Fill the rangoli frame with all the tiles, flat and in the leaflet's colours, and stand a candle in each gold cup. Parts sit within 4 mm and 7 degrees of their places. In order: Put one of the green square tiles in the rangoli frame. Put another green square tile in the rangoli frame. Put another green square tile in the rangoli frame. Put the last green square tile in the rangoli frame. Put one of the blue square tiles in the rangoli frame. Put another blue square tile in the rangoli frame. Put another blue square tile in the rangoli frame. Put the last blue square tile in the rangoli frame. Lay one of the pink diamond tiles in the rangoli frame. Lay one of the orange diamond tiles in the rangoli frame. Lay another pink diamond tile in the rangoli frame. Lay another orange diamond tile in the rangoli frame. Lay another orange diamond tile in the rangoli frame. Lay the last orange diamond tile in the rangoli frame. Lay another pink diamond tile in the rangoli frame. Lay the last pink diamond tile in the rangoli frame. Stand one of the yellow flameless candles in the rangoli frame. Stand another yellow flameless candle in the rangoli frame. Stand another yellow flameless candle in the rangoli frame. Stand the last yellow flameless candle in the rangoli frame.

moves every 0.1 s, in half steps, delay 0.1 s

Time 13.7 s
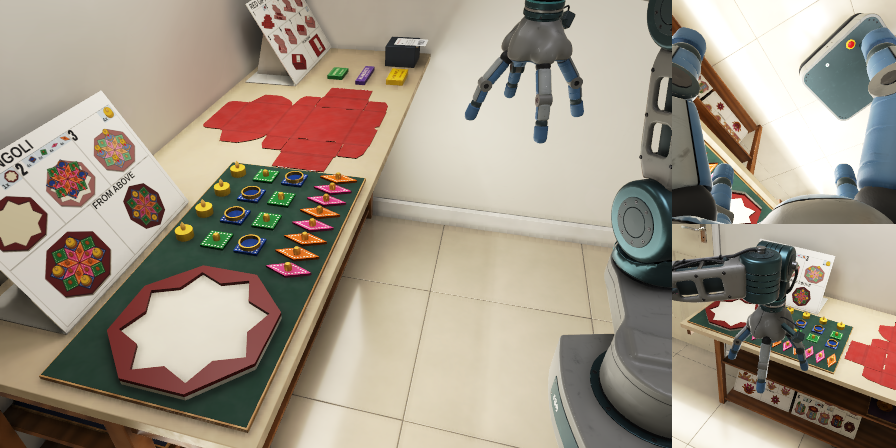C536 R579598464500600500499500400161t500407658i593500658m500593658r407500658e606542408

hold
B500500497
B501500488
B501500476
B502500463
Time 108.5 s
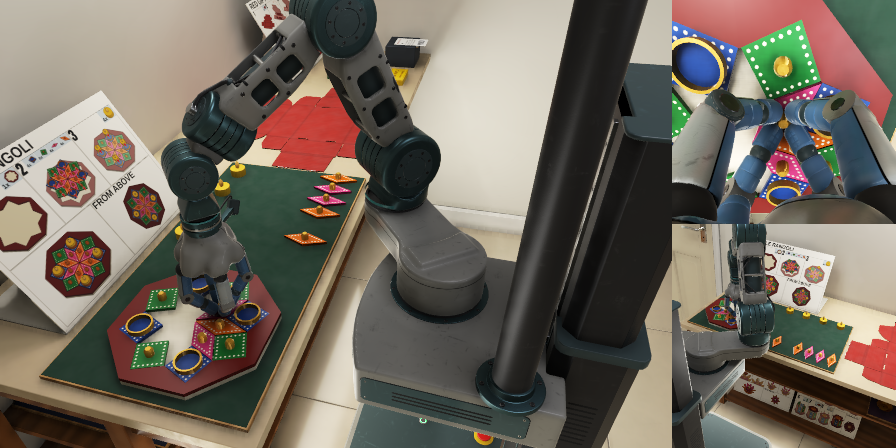C536 R444656408500600500547500412010t500485657i514500657m500514657r485500657e496547432

hold
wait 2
R500502500t500502499i496499498m500496498r504500498
Rt500500501i501500500m500501500r500500501
Rt500498500i502500500m500502500r498500500
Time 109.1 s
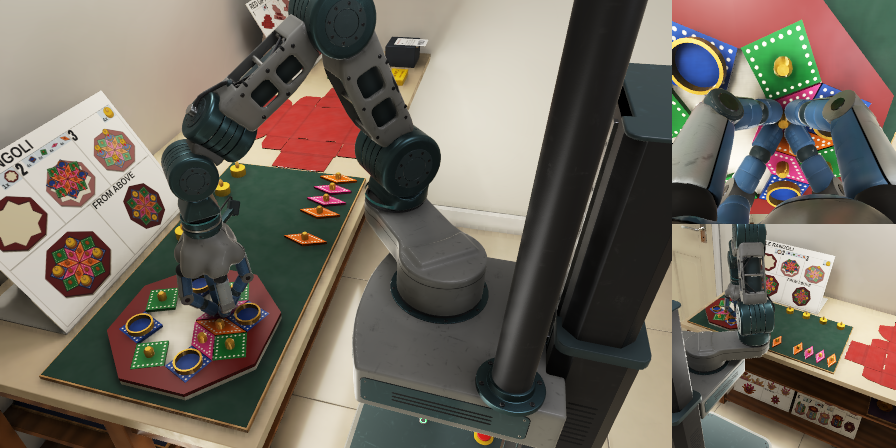C536 R444656408500600500547500412012t500484657i515500657m500515657r484500657e495547432

R500498500i502500500m500502500
R500488503500502500500
R504476507500504500500t500499500
R514460520500512500500i502500500m500502500r499500500
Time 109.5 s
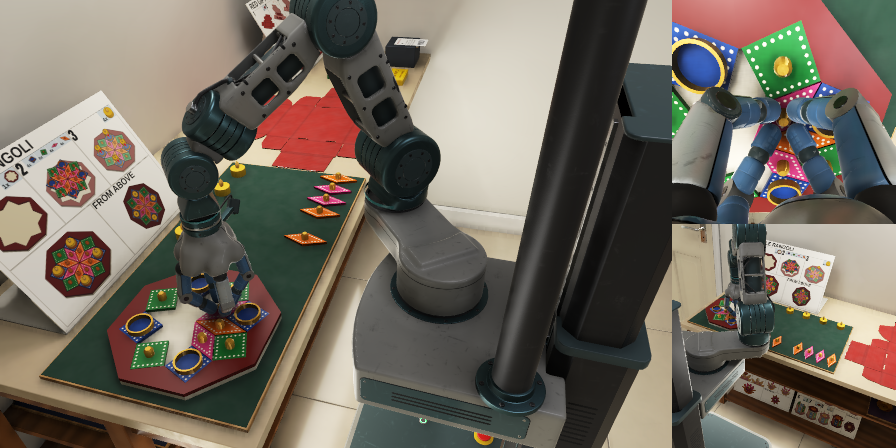C536 R444654408500600500546500411015t500483657i517500657m500517657r483500657e497546432

R523452536500522500500i502500500r498500500
R536458557500530500500t500499501m500502501r498500501
R548470573501532499500
R557484584501534499500i501500500m500501500
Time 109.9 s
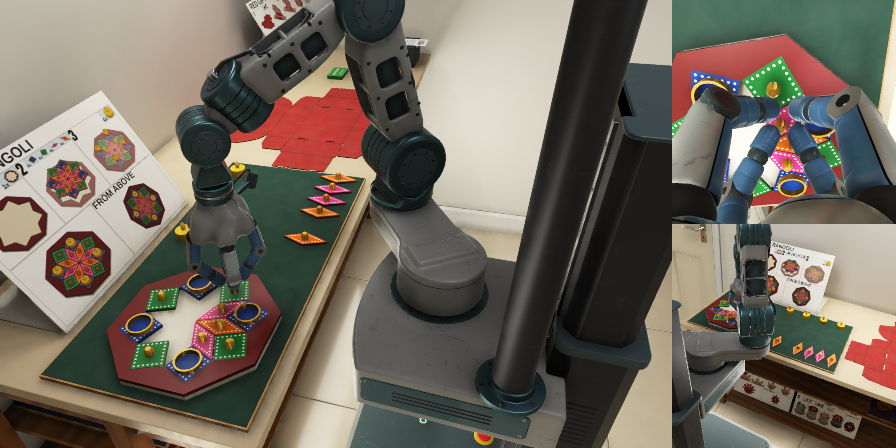C536 R451645419500600500528500404019t500481657i519500657m500519658r481500657e510542439

R559494590500534500500t500499500
R561500594500534500500
R561500594501534499500
R561500592500534497500
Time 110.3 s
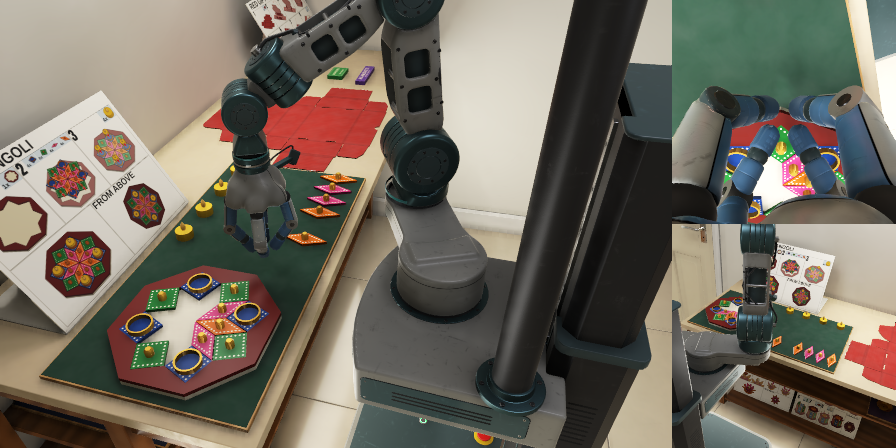C536 R464645439499600500503500400020t500480657i519500657m500519657r481500658e525541445

R558502589500534497500
R552512580500534500500
R543522564500532500500
R529526544501526499500
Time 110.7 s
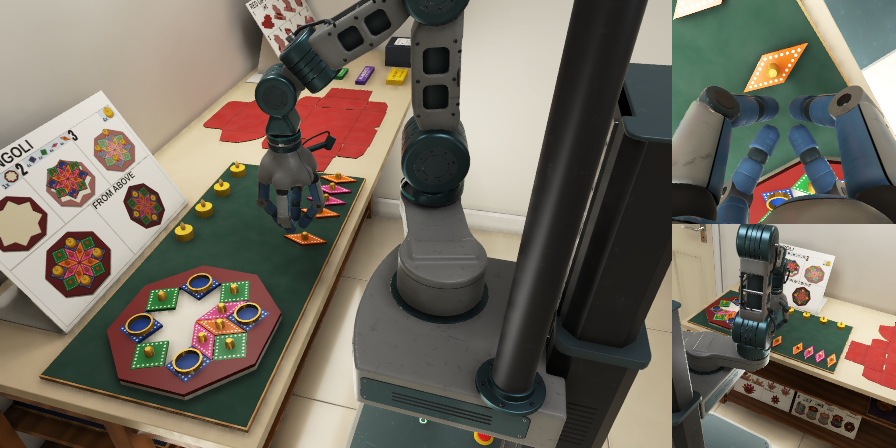C536 R474647456500600499479499402020t500480657i519500657m500519657r481500658e533541446

R518522527501518499500
R507514513
hold
R500500500
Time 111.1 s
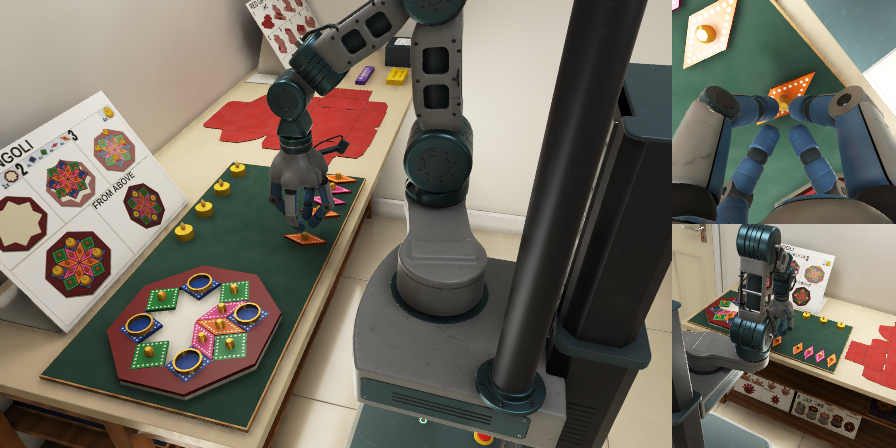C536 R477650460500600499471499404020t500480657i519500657m500519657r481500658e532541447

hold
hold
R500512500
R500524500
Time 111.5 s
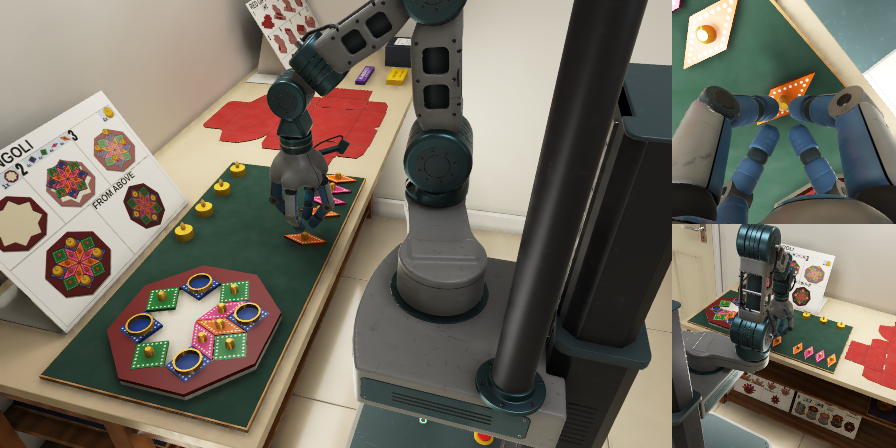C536 R477651459500600500471500404020t500480657i519500657m500519657r481500658e532541447

R500532500
R500532500
R500526500
R500518500
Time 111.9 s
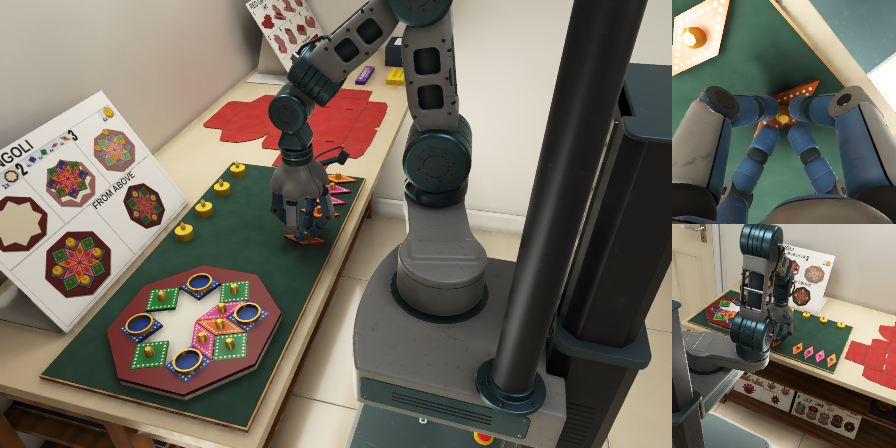C536 R477657459500600500471500404020t500480657i519500657m500519657r481500658e528541448

Re500506503
R500502500
hold
Rr499500500
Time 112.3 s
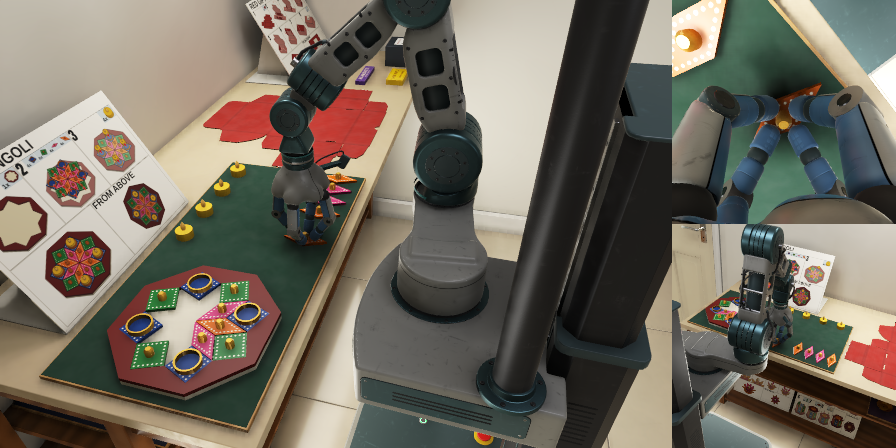C536 R477658459500600500471500404020t500480657i519500657m500519657r482500657e527542449

hold
Rt500505500i496500500m500496500r504500500
hold
Rt500501500i496500500m500501500
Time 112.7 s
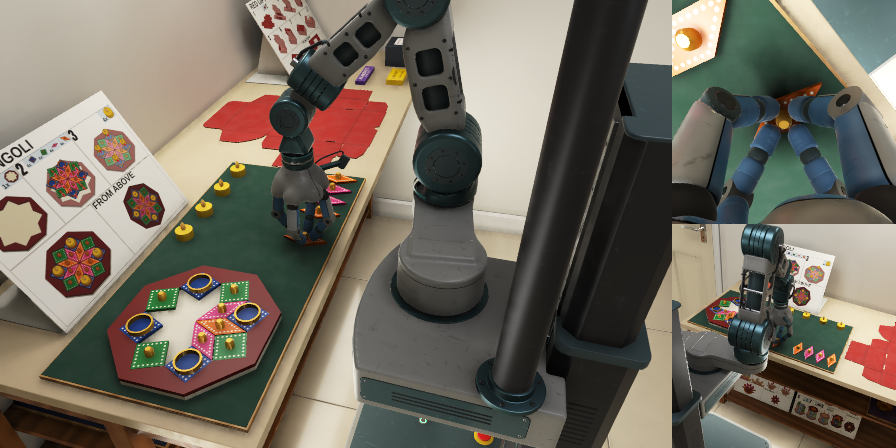C536 R477658459500600500471500404019t500481658i518500657m500519658r483500657e527542449

Rt500500499i496500501r500500501
Ri496500500m500500499r499500500
Rt500506498i497500498m500494498r504500498
Rt500508497i493500495m500490496r509500495
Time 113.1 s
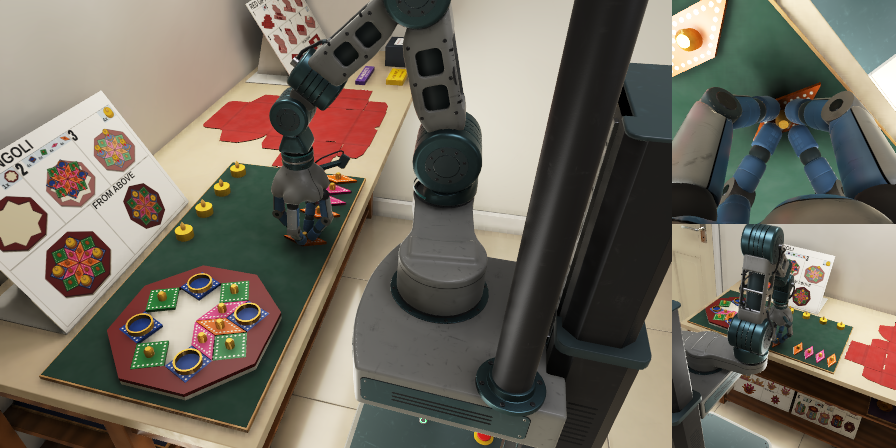C536 R477658459500600500471500404017t500483657i515500658m500518657r484500658e527542449

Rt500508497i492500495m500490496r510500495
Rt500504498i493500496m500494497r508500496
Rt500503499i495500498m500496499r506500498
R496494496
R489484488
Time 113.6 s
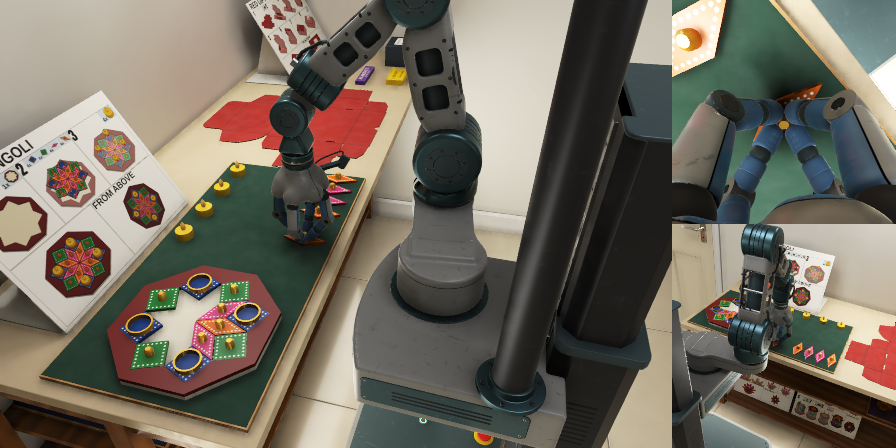C536 R477658459500600500471500404011t500485657i515500657m500515657r485500657e527542448

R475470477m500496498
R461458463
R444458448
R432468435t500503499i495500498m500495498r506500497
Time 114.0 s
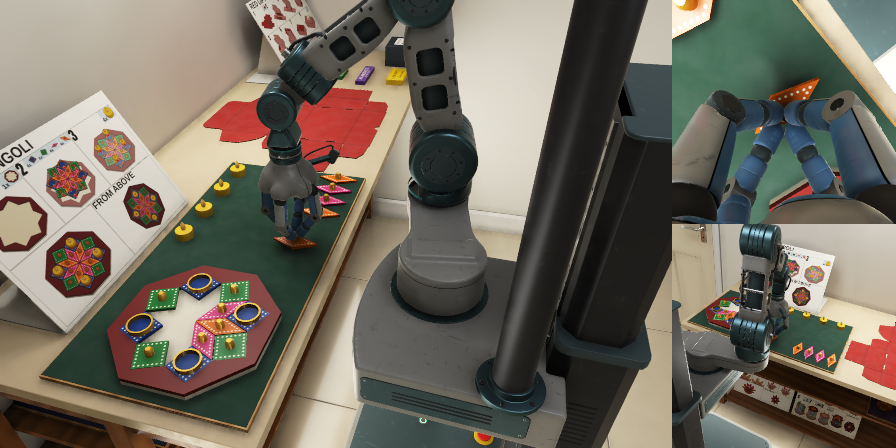C536 R469650452500600500471500404007t500487656i512500656m500513656r488500656e526542447

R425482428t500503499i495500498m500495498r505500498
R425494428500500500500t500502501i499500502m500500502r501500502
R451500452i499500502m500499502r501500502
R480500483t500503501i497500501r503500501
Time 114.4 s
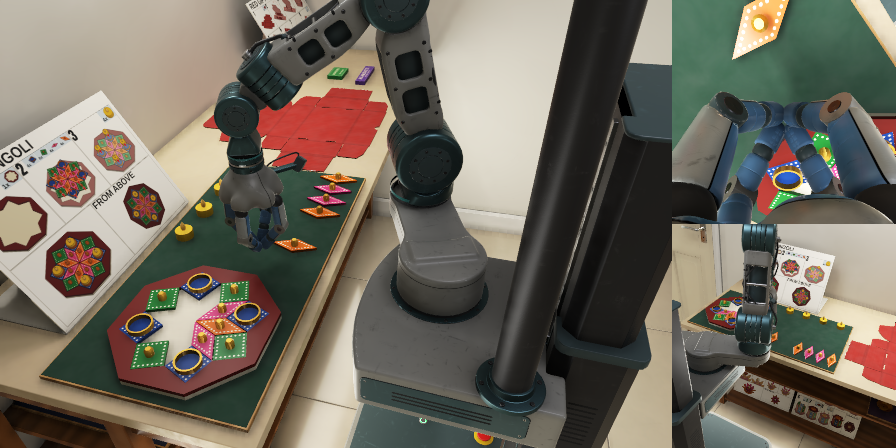C536 R456648439500600500471500404006t500488657i512500657m500513657r488500657e517542444

Rt500505500i495500500m500496500r506500500
R501500501500500500500t500502500i498500500m500499500r502500500
R507500504t500492499i508500499m500507500r492500499
R517496514m500507499
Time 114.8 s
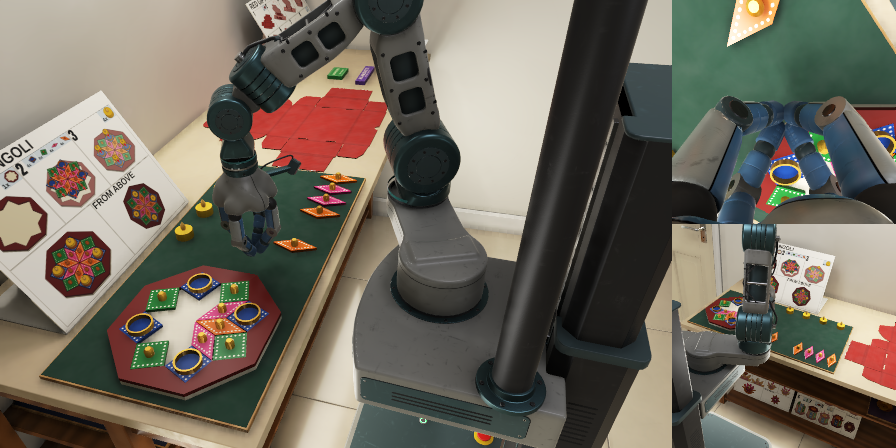C536 R455648438501600500471500404008t500487659i513500659m500514658r488500659e515542444

R533496532
R549498548
R558502555
R560504556
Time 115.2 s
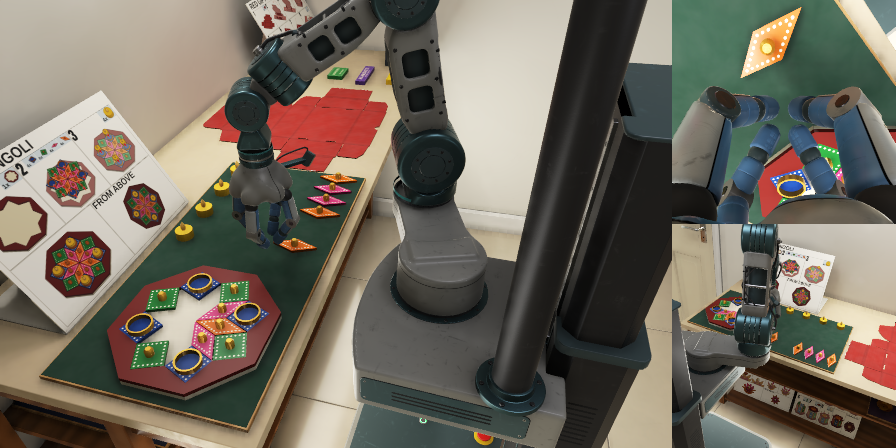C536 R463648446500600500471500404020t500481658i519500658m500519657r481500658e521542445

R549506548500500500500
R533506532
R518506519
hold
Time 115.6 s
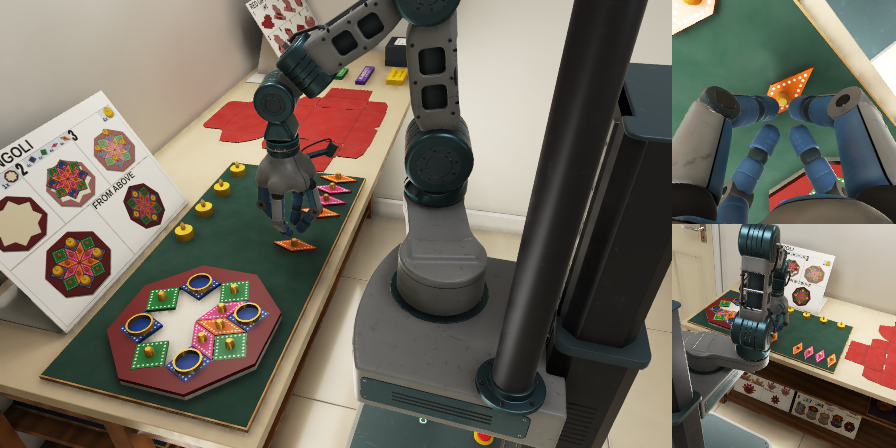C536 R472649455500600500471500404020t500480658i519500658m500520657r481500658e530541447

hold
hold
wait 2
R500500497
hold
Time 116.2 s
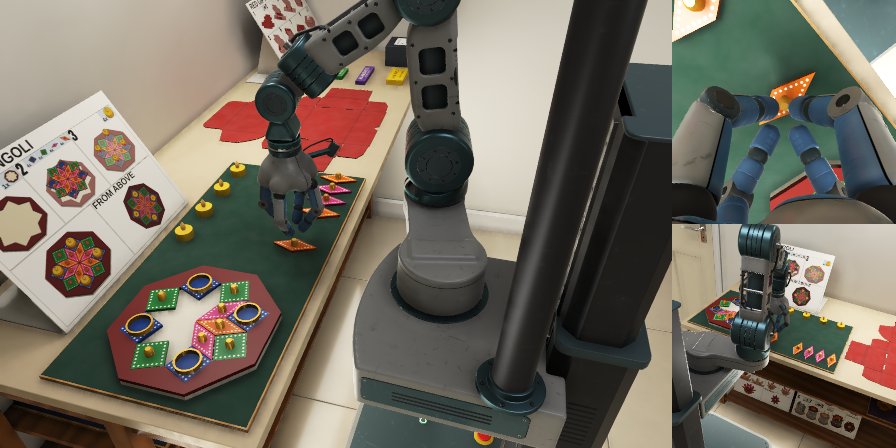C536 R472649455500600500471500404020t500480658i519500658m500520657r481500658e530541447

hold
hold
R500512500500498500500
R499526499
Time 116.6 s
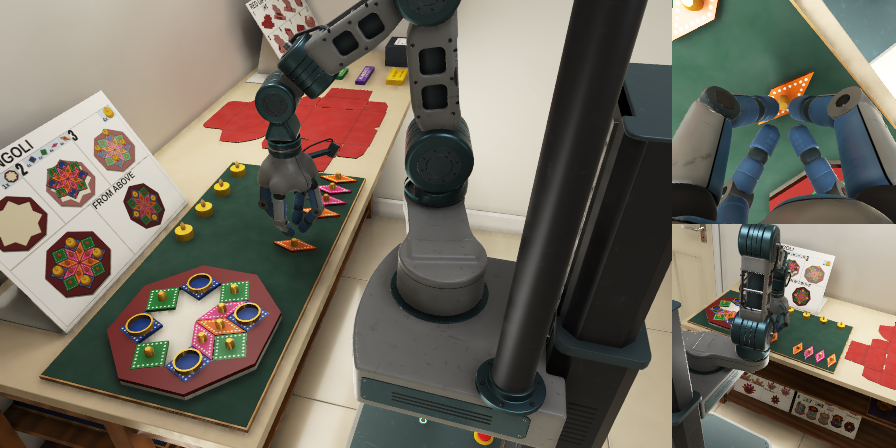C536 R472650455500600500472500404020t500480658i519500658m500520657r481500658e529541447

R497536500500496500500
R497536500
R500530500
R501520499
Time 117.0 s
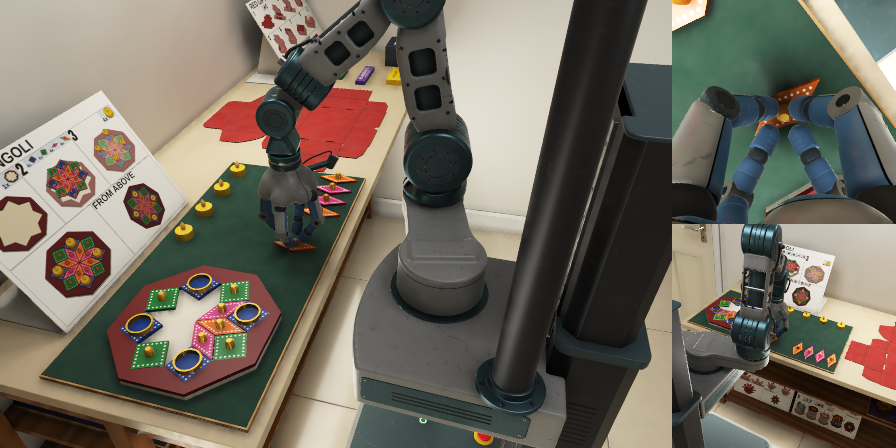C536 R472656454500600500473500404020t500480658i519500658m500520657r481500658e524542447

R500510500
hold
R500502500r499500500
hold
Ri501500500
Rt500506500i495500500m500495500r504500500
hold
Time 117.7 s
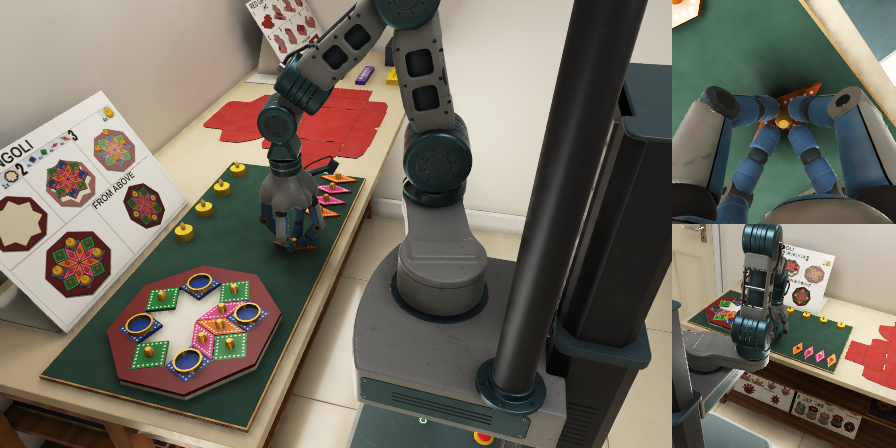C536 R472658454500600500473500404020t500481658i519500657m500520657r481500657e523542448

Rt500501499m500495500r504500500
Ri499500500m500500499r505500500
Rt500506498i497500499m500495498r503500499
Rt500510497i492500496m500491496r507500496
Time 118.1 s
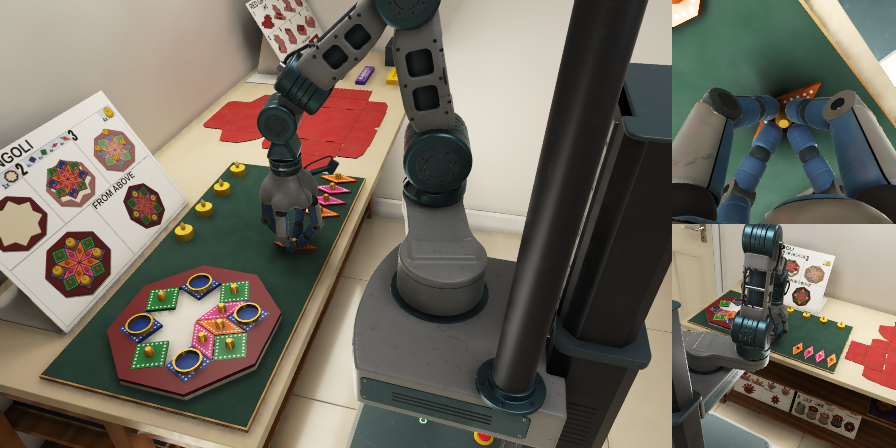C536 R472658454500600500473500404019t500481658i516500658m500518658r484500658e523542448

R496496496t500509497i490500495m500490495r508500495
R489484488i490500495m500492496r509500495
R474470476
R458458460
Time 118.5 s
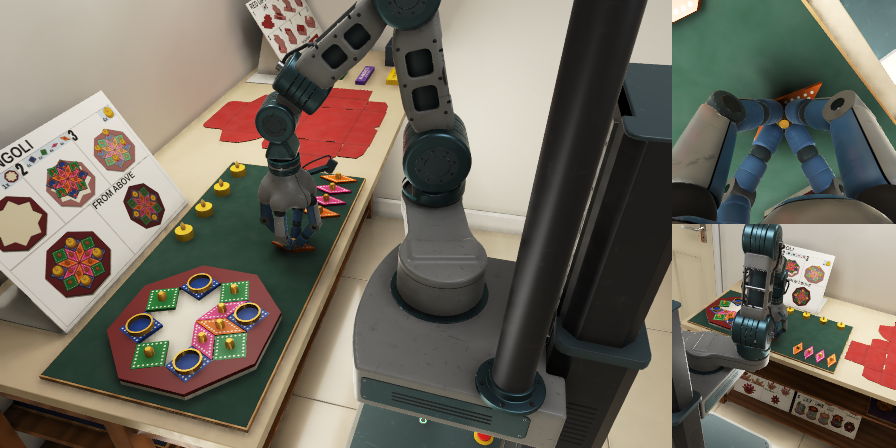C536 R471657453500600500473500404010t500485657i515500657m500515657r486500657e523542447

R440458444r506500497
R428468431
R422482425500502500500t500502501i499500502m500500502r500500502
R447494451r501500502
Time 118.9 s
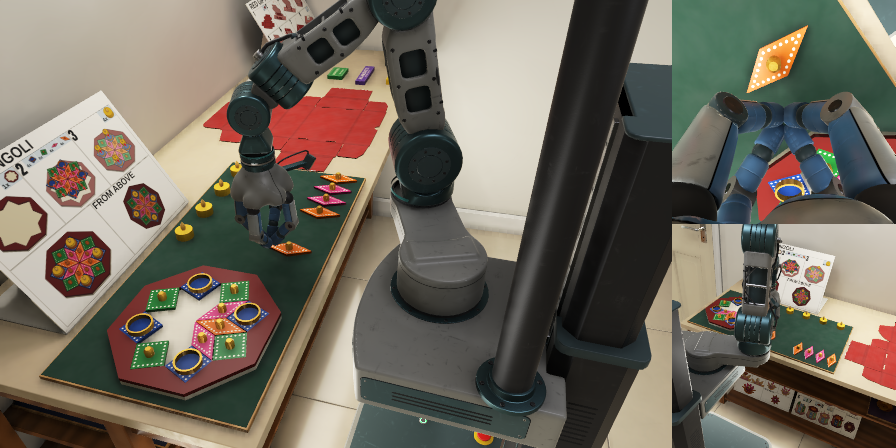C536 R457648440500600500473500404004t500489656i511500656m500512655r489500655e514542444

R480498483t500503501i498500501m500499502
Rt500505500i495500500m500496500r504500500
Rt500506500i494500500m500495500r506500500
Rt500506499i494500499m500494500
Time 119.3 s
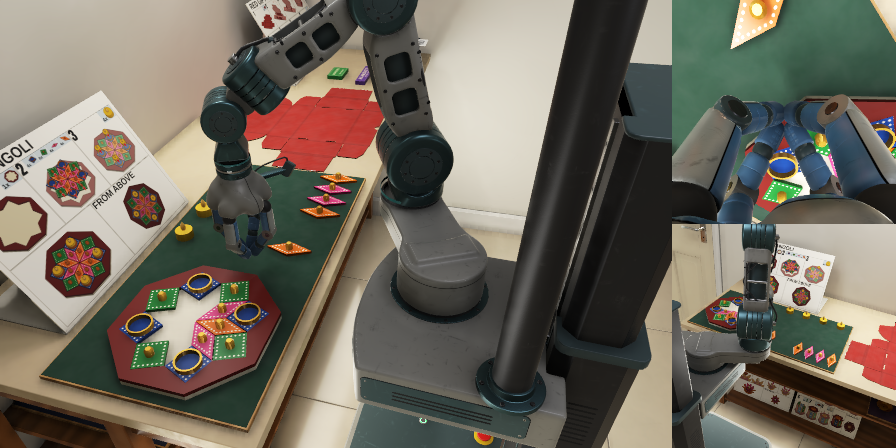C536 R453648436500600500472500404004t500489659i512500659m500512658r488500658e512542443

R503500503t500493499i506500498m500505499r494500499
R511496512t500488499i508500497m500508498r492500498
R522496520t500490499
R538498536t500497498
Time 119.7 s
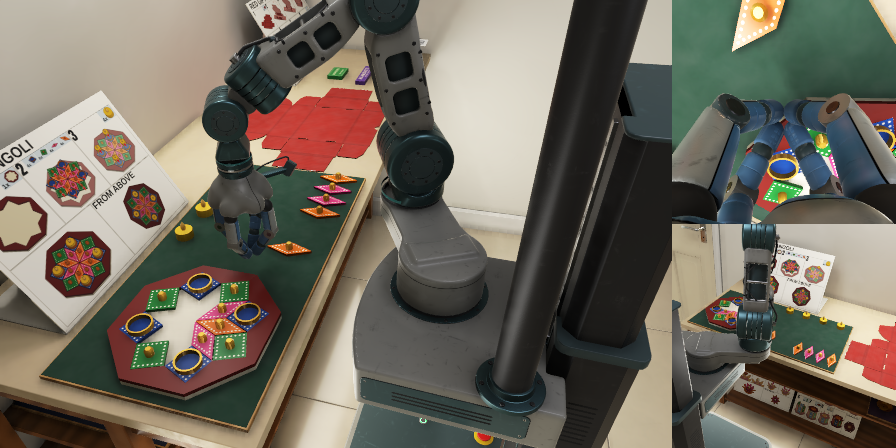C536 R454648437500600500473500404012t500484659i515500658m500515658r485500658e513542443

R552502548t500501499i502500500
R557504553
R553506549
R539506537
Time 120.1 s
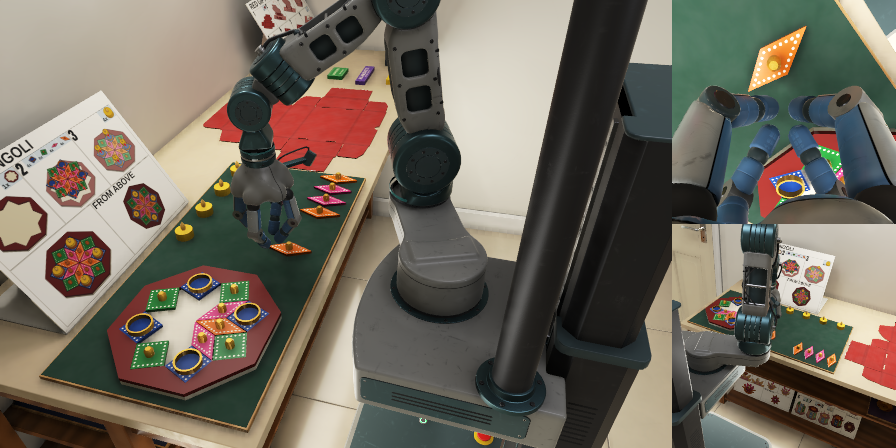C536 R465648447500600500473500404020t500480658i519500657m500520657r481500658e525541446

R524506524
R511504512
R503502503
hold
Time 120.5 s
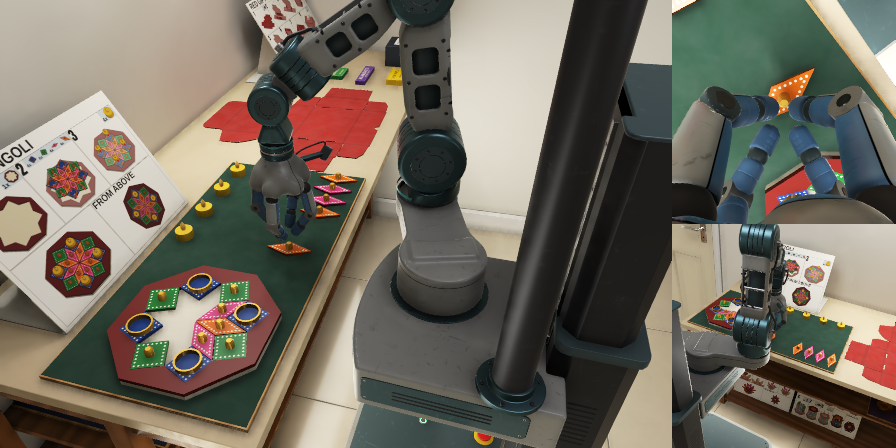C536 R469649452500600500473500404020t500481658i519500657m500520657r481500658e527541446

hold
R500512500499498499500
R500526500499496499500
R500536500500496500500
R503536500500496500500
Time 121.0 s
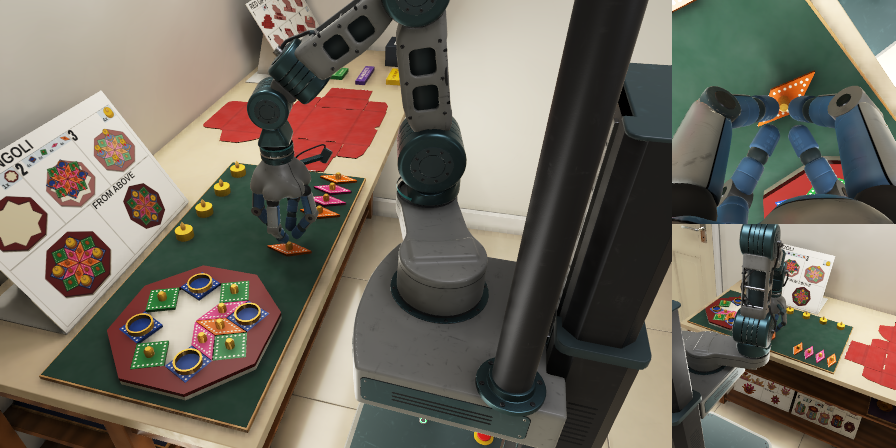C536 R469653452501600500474500403020t500481658i519500657m500520657r481500658e523541447

R503530500500496500500
R500520500
R500510500
hold
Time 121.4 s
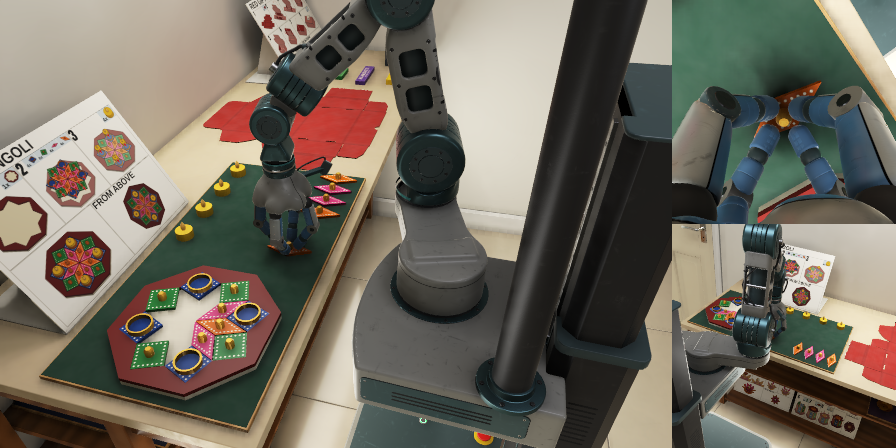C536 R469658452501600500476500403020t500481658i519500657m500520657r481500657e520542447

hold
Rt500506499i496500500m500495500r505500500
hold
Rt500501499i496500500r505500500
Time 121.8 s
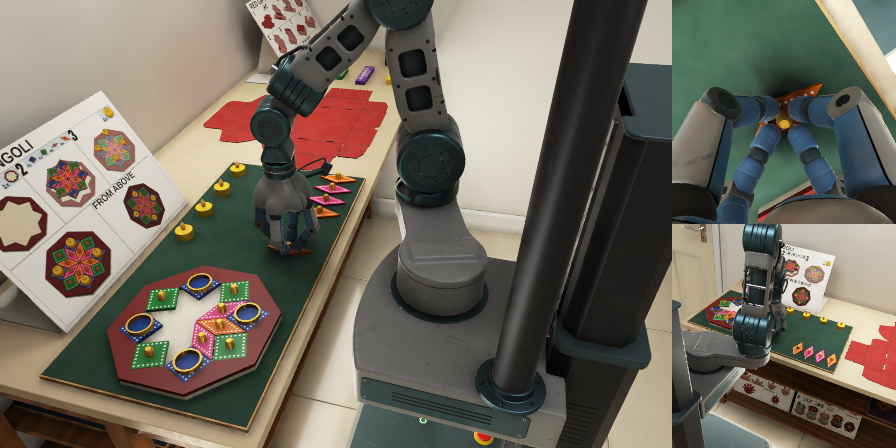C536 R469658452500600500476500403016t500483658i517500657m500518657r483500657e520542447

Ri496500500m500501500
Rt500502499i499500499m500498499r502500499
Rt500505499i494500497m500493497r507500497
Rt500507498i491500495m500489495r510500495
